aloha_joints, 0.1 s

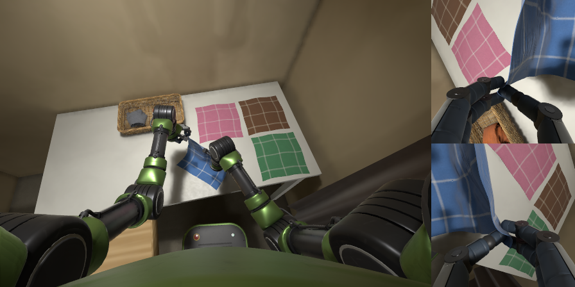R joints -29 -2 99 8 -96 64, 464 -64 972, 48 -26 -84, 67 -50 54, 0, tips 0 -4 142, 12 6 145, -12 6 145. L joints -6 16 76 0 -101 -34, 602 121 973, 38 -40 -84, -67 50 -54, 0, tips 0 5 143, 12 -7 146, -12 -4 144. Torso joints 828. Base. Head -3 62. Camera 98 -3 1814, 47 -2 -88, -5 -100 0
[-0.097, 0.284, 1.335, -0.007, -1.762, -0.601, 0.00, 0.000, 0.005, 0.143, 0.012, -0.007, 0.146, -0.012, -0.004, 0.144, -0.507, -0.042, 1.735, 0.141, -1.681, 1.118, 0.00, 0.000, -0.004, 0.142, 0.012, 0.006, 0.145, -0.012, 0.006, 0.145, 0.828, 0.000, 0.000, 0.000, -0.052, 1.082]

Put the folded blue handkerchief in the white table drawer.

[-0.133, 0.379, 1.155, -0.033, -1.719, -0.563, 0.00, 0.000, -0.005, 0.138, 0.012, 0.003, 0.141, -0.012, 0.003, 0.141, -0.422, -0.001, 1.649, 0.192, -1.671, 1.036, 0.00, 0.000, 0.003, 0.138, 0.012, -0.002, 0.141, -0.012, -0.001, 0.141, 0.828, 0.000, 0.000, 0.000, -0.053, 1.082]
